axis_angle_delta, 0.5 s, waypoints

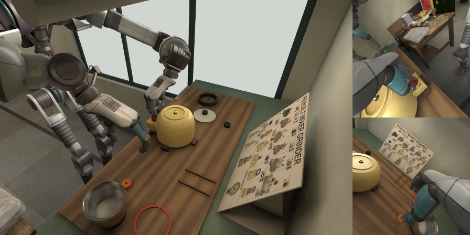R 676 -214 198, 0 1 -100, 98 19 0, 85, tips 22 5 153, 34 111 155, 9 110 155. L 590 56 105, 0 0 -100, 25 97 0, 0, tips 21 -45 153, 24 -74 156, 8 -54 93. Base. Camera 1026 -508 629, -40 67 -62, 87 50 -2

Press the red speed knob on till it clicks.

right position: 0.1 0.0 -0.1; rotation: 0.32 0.94 -0.07 0.1; gripper: 8.5; thumb: 0.0 0.0 0.0; index: 0.0 0.0 0.0; middle: 0.0 0.0 0.0
left position: 0.1 -0.2 0.0; rotation: 0.04 0.99 0.10 0.1; gripper: 0.1; thumb: 0.0 0.0 0.0; index: -0.1 -0.4 0.1; middle: 0.0 0.0 0.0
base: 0.0 -0.1 -0.1
